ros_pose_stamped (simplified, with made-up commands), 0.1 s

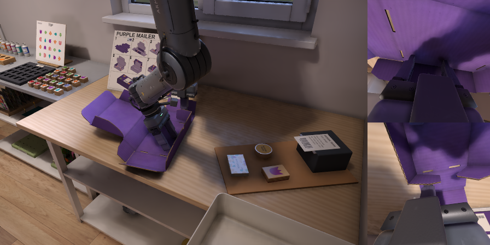R -2 -182 47, 3 9 -100, 96 -27 1, 0. L 48 -17 19, -43 12 -90, -27 -96 0, 70. Base. Camera -44 768 619, 4 -83 -55, -100 -3 -3
right_pose: {position: {x: -0.0017, y: -0.1823, z: 0.0465}, orientation: {x: -0.796, y: -0.604, z: -0.040, w: 0.024}}
right_gripper: {position: 0.0000}
left_pose: {position: {x: 0.0477, y: -0.0171, z: 0.0195}, orientation: {x: -0.964, y: 0.135, z: 0.226, w: 0.032}}
left_gripper: {position: 0.0696}
base: {forward: 0.0000, left: 0.0000, turn_left: 0.000}

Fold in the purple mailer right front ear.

right_pose: {position: {x: 0.0040, y: -0.1801, z: 0.0465}, orientation: {x: -0.797, y: -0.602, z: -0.038, w: 0.027}}
right_gripper: {position: 0.0003}
left_pose: {position: {x: 0.0469, y: -0.0151, z: 0.0103}, orientation: {x: -0.965, y: 0.130, z: 0.224, w: 0.031}}
left_gripper: {position: 0.0698}
base: {forward: 0.0001, left: 0.0000, turn_left: 0.000}
